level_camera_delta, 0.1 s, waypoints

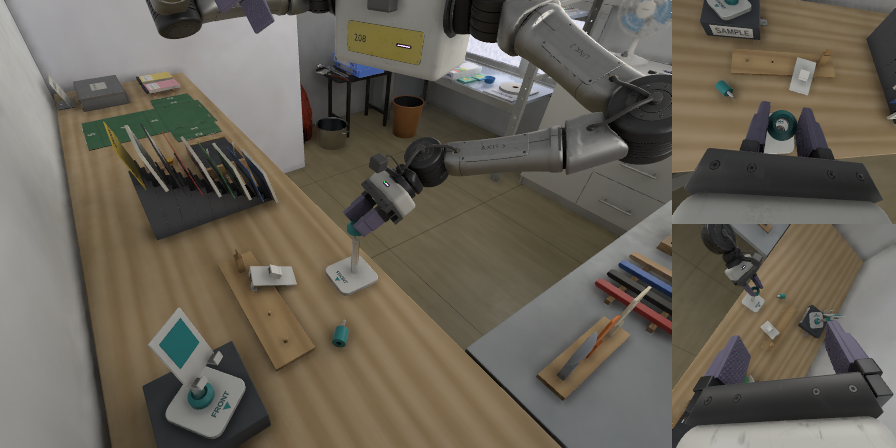R -135 106 627, 46 73 -50, -25 -44 -87, 94. L 46 451 544, -76 55 -34, -41 1 91, 34. Camera 609, 0 65 76, 100 -1 0

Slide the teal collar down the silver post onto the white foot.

R500501500500500500500 L500504500500499500490
